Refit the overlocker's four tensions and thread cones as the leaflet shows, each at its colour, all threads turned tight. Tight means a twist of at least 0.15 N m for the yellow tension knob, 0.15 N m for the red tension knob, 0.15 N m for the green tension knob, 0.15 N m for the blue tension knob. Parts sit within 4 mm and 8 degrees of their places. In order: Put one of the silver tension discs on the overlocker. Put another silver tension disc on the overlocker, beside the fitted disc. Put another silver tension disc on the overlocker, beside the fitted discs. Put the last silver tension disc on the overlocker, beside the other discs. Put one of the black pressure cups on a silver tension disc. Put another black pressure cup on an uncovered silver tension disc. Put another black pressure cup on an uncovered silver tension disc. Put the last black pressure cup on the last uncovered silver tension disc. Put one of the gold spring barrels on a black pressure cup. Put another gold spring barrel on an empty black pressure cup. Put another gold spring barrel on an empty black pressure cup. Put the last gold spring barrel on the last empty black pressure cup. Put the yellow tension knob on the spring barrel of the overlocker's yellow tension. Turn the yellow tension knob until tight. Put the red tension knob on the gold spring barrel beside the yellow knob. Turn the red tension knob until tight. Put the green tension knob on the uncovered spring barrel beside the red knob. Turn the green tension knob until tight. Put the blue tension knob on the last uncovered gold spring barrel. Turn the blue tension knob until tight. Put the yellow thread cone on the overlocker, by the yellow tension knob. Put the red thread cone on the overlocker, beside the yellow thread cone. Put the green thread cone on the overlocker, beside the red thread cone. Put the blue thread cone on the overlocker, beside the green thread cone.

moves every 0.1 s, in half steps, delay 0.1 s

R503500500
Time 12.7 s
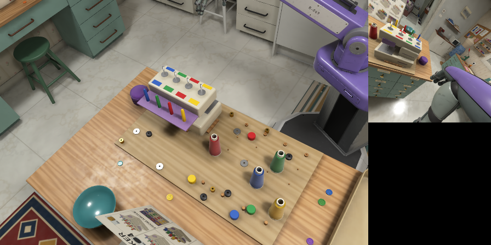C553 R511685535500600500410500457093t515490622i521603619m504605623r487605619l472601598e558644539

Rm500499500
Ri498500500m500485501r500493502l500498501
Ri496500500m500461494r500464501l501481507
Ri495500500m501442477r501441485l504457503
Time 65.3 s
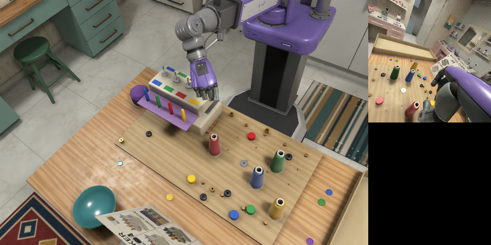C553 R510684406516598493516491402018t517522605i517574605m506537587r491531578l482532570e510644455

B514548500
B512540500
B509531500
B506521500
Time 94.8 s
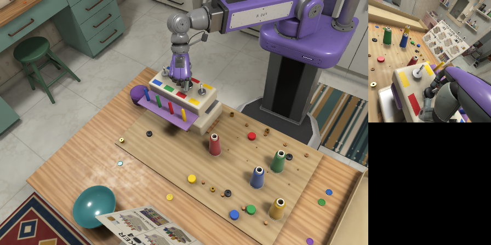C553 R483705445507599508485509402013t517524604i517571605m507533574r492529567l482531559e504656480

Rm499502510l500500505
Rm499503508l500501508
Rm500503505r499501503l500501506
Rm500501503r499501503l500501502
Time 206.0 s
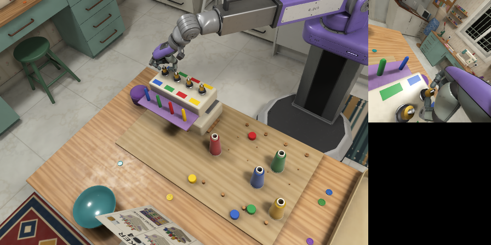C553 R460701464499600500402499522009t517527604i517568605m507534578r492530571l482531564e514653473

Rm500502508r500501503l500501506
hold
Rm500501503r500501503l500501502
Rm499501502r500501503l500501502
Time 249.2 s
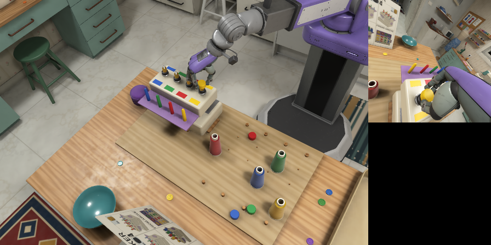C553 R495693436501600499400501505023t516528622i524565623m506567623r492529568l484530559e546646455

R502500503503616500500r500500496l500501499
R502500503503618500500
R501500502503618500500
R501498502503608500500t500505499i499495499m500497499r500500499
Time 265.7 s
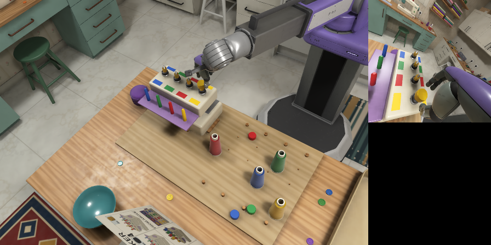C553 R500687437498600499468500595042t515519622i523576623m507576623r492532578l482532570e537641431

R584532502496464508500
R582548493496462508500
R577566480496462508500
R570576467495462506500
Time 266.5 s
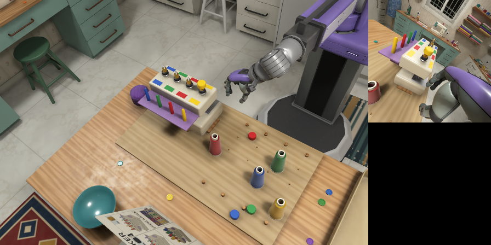C553 R528711427490599490426499567042t515519622i523576623m507576623r492532578l482532570e576664438

R563584461492462503500
R559584466492466503500
R544580472494474502500
R527570480494482502500
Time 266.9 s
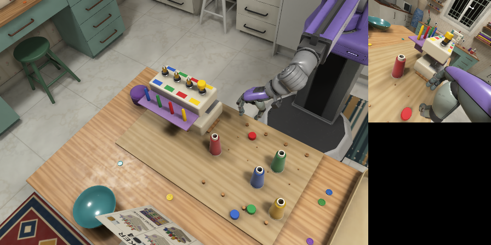C553 R540727418491598483412499547042t515519622i523576623m507576623r492532578l482532570e588678440

R510554487
R502540493
R498524497499500498500
R499514498
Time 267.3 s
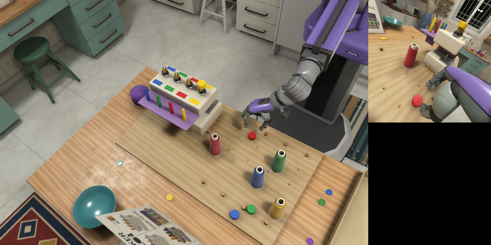C553 R542738415491598481409500542042t515519622i523576623m507576623r492532578l482532570e589685440

hold
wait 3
R500500503
R498500504
hold
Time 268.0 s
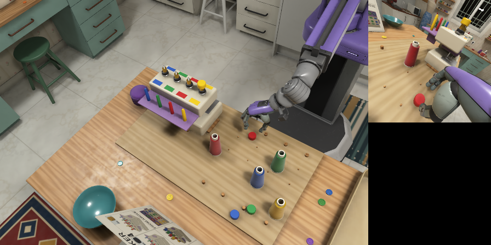C553 R542739415491598481409500542042t515519622i523576623m507576623r492532578l482532570e589686439

hold
hold
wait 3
R499520498
R498538494
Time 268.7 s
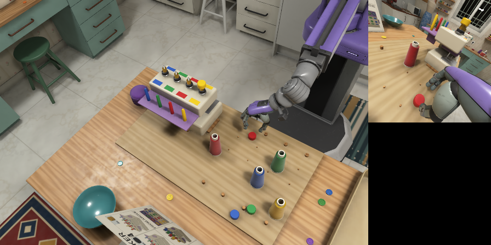C553 R542740415491598481409500542042t515519622i523576623m507576623r492532578l482532570e589687439

R497544492
R498540494500500500500
R499530498
R499518498
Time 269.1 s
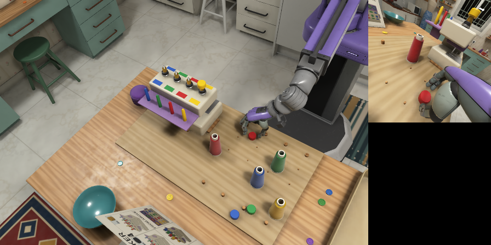C553 R541748413491598481409500542042t515519622i523576623m507576623r492532578l482532570e588693437

R498510501
R500506500
hold
hold
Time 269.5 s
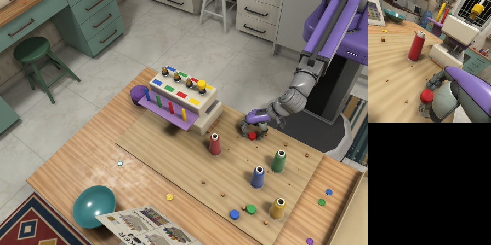C553 R541749413491598481409500542042t515519622i523576623m507576623r492532578l482532570e588694437

R500500503t500503500i500499500m500499500
Rt500506500i500496500m500495500
hold
Rt500505500i500496500m500495500
Rt500505500i500496500m500495500
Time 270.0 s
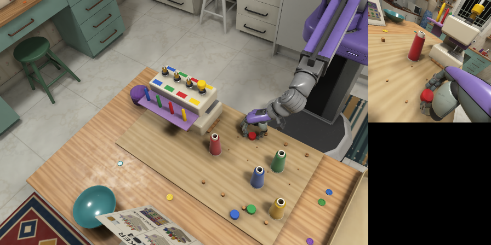C553 R541749413491598481409500542032t515525622i523572623m507571623r492532578l482532570e588694437

Ri500496500m500495500
Rt500505500i500496500m500495500
Rt500500499i500496500m500501500
Rt500502499i500498500m500499499
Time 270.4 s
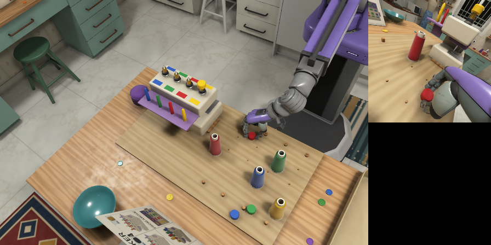C553 R541749413491598481409500542027t515527623i524568623m507569623r492532578l482532570e588694437

Rt501509497i500497499m499495498r500499498l500500499
Rt502516496i499495499m499492498r500499496l501500497
Rl502499496
Ri499494499r500499496l502499496
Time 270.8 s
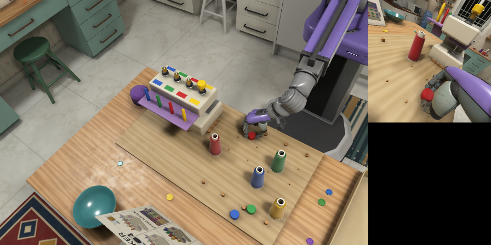C553 R541749413491598481409500542024t516529622i523569623m506568623r492531576l483532567e588694437

Rt500512496r500499496l501499496
Rr500499496l501499496
Rr500499496l501499496
Rr500499496l501500496
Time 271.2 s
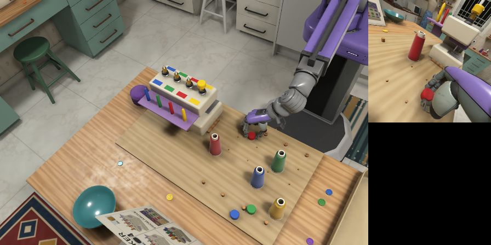C553 R541749413491598481409500542024t515529622i523568623m506568623r492530572l484530562e588694437

Rr500499496
Rr500499496l500500498
Rr500499496l500500498
hold
R500492503r500500496l500501499
R500478503
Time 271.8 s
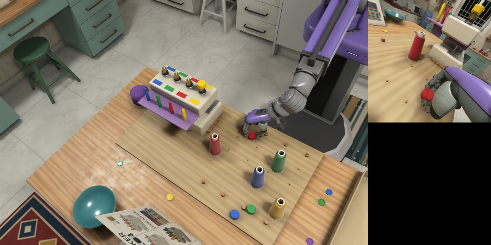C553 R541749413491598481409500542024t515529622i523568623m506568623r492528567l483530558e588694437

R500460503
R500444503
R495424506
R487408510500498500500t500513496i499493498m500492497r499500498l501500500
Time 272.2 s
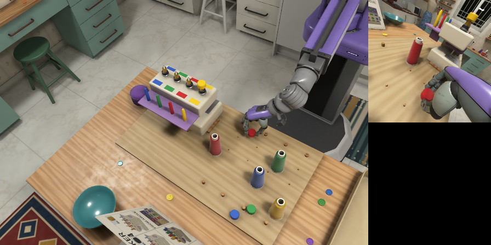C553 R541740413491598481409500542024t515529622i523568623m506568623r492529565l483531557e588685438

R478400517500496500500t500515495i499492498m500491497
R467398522500494500500t501516494i499491498m500490496
R454400532500492500500t501517494
R445406536503490500500
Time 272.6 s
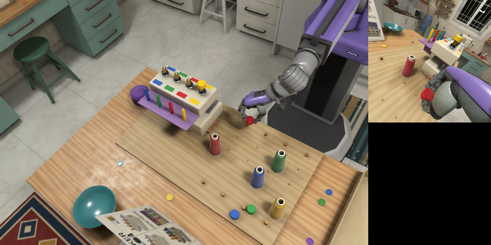C553 R537722416492598481408500539024t514529622i523568622m506568623r492529564l483531557e585672440

R437412542503488500500
R432416543500486500500
R431418544500486500500
R431418544501486502500
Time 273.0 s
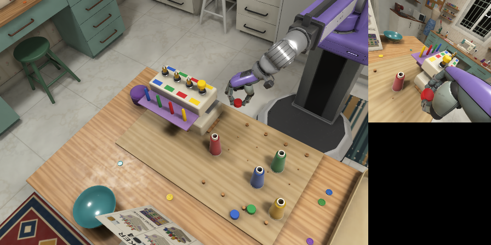C553 R523702424495598481405501530024t514529622i523567623m506568623r492528564l483531556e572654450

R431420544501486502500
R426426545501486502500
R417438547503486500500
R410450547503486500500
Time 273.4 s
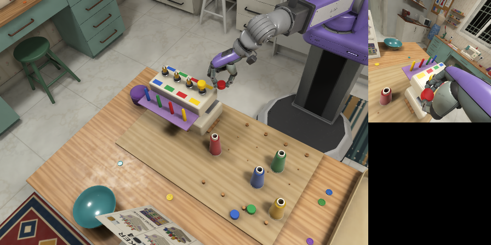C553 R509686433497598482402500521024t514529622i523567623m506568623r492528564l483531556e558642458

R406468548501486502500
R403482547501488502500
R414504542501490502500
R434522532500492500500
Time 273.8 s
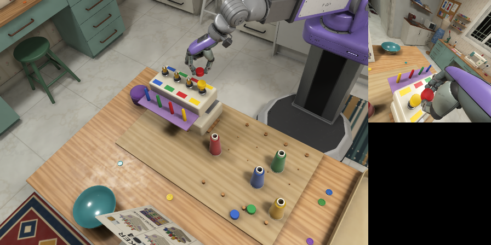C553 R490680442499599483401500511024t514529622i523567623m506568623r492528564l483531556e541637466

R463532520500494500500
R487532510
R500524503500500503500
R501516502
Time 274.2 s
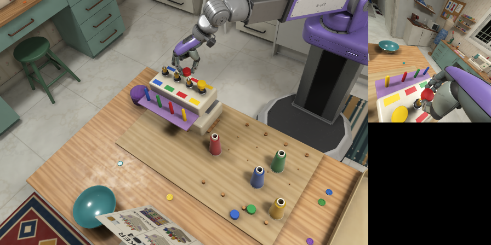C553 R483686445500599483400501508024t514529622i523567623m506568623r492528564l483531556e536642469

hold
hold
hold
hold
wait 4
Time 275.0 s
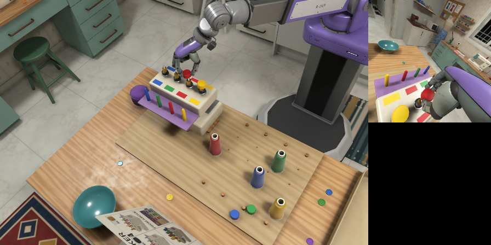C553 R483687445499599483400500508024t514529622i523567623m506568623r492528564l483531556e536643469

R505508504
R507514502
R507516502
R504510502
R502508503
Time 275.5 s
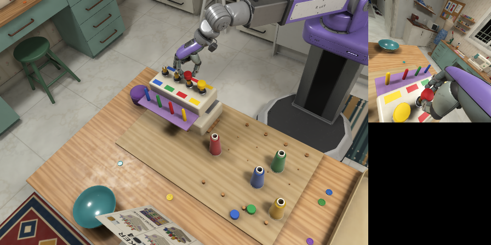C553 R484690445499599483400500508024t514529622i523567623m506568623r492528564l483531556e537645469

R501508502
hold
Rt502517495i499491498
hold
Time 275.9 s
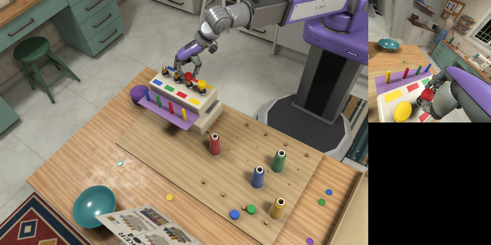C553 R484691445499599483400500508024t514529622i523567623m506568623r492528564l483531556e537646469

hold
R501504502
R501508502
R501508502
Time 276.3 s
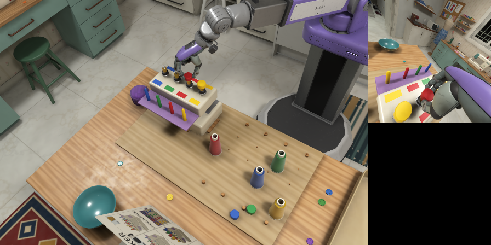C553 R484691445499599483400500508024t515529622i524567622m506567622r492528564l483531556e537647469

Rt502513496i499493499m500493498r500500499l500500501
Rt500504499i500498500m500498500l500500501
Rt500499500i500501500m500501500r499500500l501500500
Rr499500500l501500500
R502504503t500499500i500501500m500501500r500500499
Rt500499500i500501500m500501500r500500499
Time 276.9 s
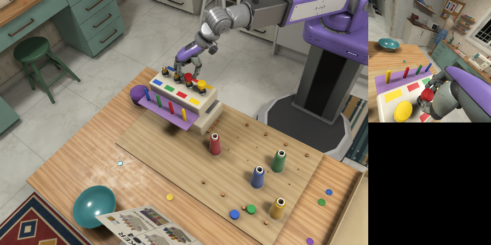C553 R484692445499599483400500508027t515527622i524569623m506569623r491528565l483531556e537647469

Rt500497500i500503500m500503500
Rt500494500i500506500m500506500r500500503l500500503
Rm500505500r500499505l500500508
R500500503m500502500r500502509l500500507
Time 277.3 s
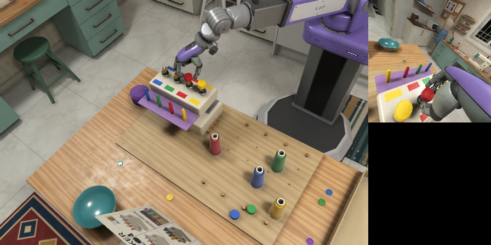C553 R484692445499599483400500508037t514522622i524574623m506574623r492528567l483530559e537647469

Ri500501500l500501509
Ri500499500r500501504
R501500502r500501503l500501505
Rr499501503l500502504
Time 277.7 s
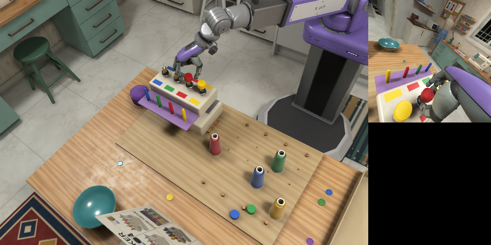C553 R484692445499599483400500508038t514521622i524574623m506574623r492530576l482531568e537647469

Rl500501502
Rl500501502
R501500502502488499500r500500501l500500502
R501500502504464499500
R500500500506436501500
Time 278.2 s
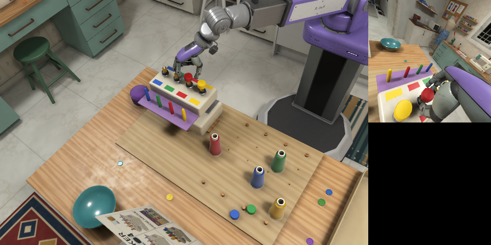C553 R484692445501599485400500498038t514521622i524574623m506574623r491531579l482532570e536647470

R500500500510412503500
R498500501511396504500r500500499
R498500501509392506500
R500498500506390508500
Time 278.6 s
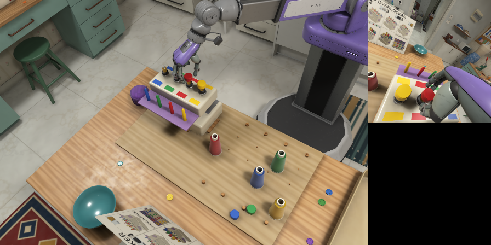C553 R484692445505600495422501438038t514521622i524574623m506574623r491531579l482532570e526646479

R502498499504390509500
R501498502503400508500t501504500i500497500m500497500
R501500502502416506500t501505500i500496500m500495500
R502500503501442504500t500505500i500496500
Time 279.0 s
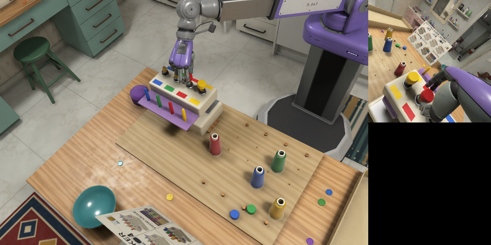C553 R484692445501600500478500402033t515523622i524572623m506572623r491531578l482532570e512645483

Rt500505500i500496500m500495500
R501500502500492500500t500499500i500496500m500495500
Rt500499500i500496500m500495500
Ri500496500m501500500
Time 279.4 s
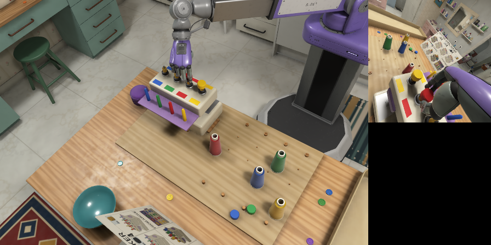C553 R484692445499600500491500400028t515524622i524567623m506567623r491531578l482532570e509645483

R501500502499500498500i500496500m500501500
Rt500503500i499500500m500498500
R502500503500514500500t500507498i499498499m500495499r500500498l501500499
R502500503500538500500t501510497i499496499m500494498r500499496l501499497
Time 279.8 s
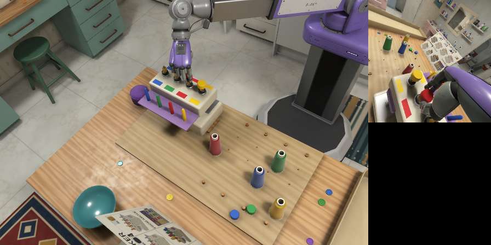C553 R484692445500600500488500401026t515525622i524567623m506566623r491531578l482532570e509645483

R503500500500568500500l502499496
R503500500500594500500t502510498i500494499m500493498r500499496l502499496
R503500500501610502500t501511498i499494499r500499496l502500496
R501500502501614502500t502512497i499494499m500493498r500499496l501500496
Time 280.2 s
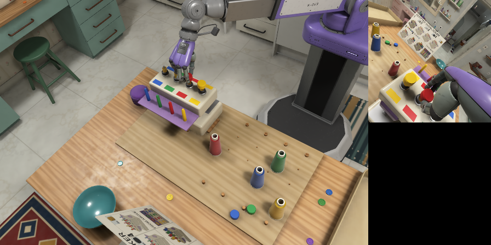C553 R484692445501600500443501418025t514526622i524566623m506566623r491530575l483531566e519645481

R501500502500616503500t502512497i499493499r500499496l501499496
R501500502500618503500m499492497r500499496l501499496
R503500500501618502500r500499496
R503500500503618500500
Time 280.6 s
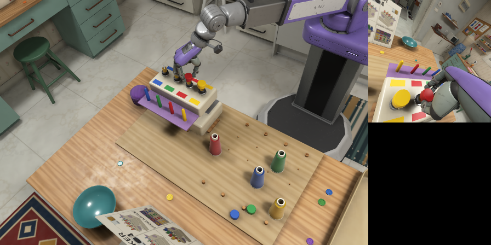C553 R483692445501600499400501493024t514527622i524566623m506566623r492529570l484530560e535645465

R501500502504616502500r500499496l500501499
R501500502504618502500
R501500502501618502500r500500496l500501499
R501498502501616502500
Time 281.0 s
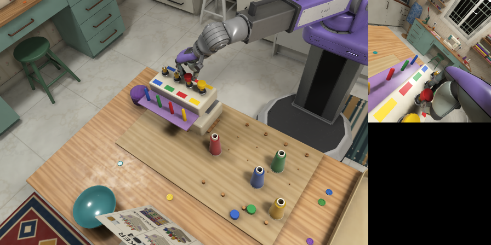C553 R483692445500600499426501567024t515527622i524566623m506565623r492528567l483530558e530645446

R501498502502606499500t501506498i499497499m500496499r500500499
R501498502503590498500t500501500i500501500m500501500r500500501
R501498502502562499500t500499500
R501500502502530499500
